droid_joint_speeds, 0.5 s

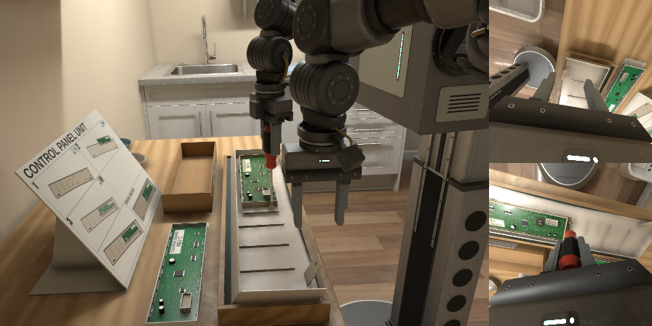R joints 127 -13 -124 108 -39 23 -167, 408 40 209, -1 1 -100, -29 96 1, 28. L joints 119 52 -121 130 -74 9 66, 407 344 200, -1 0 -100, 99 -15 -1, 55. Torso joints 773. Base. Camera 609 842 516, -16 -91 -38, -98 18 -3

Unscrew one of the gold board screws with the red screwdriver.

[-0.03, 0.04, 0.09, -0.01, -0.13, 0.01, 0.63, 1.00, 0.00, 0.00, 0.00, 0.01, 0.00, 0.00, 0.01, 0.50, 0.000, 0.000, 0.000, 0.000]
